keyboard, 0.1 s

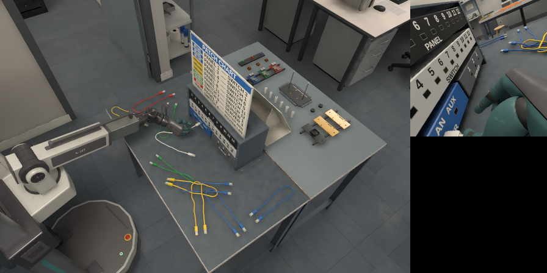R -81 1318 1046, 77 47 42, 46 3 -89, 10, tips 15 27 122, 15 68 123, 6 36 86, -8 31 77, -18 32 68. Base. Camera 1400, 0 80 59, 100 0 0

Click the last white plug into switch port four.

> a8 f3 s16 e7 j3 x1
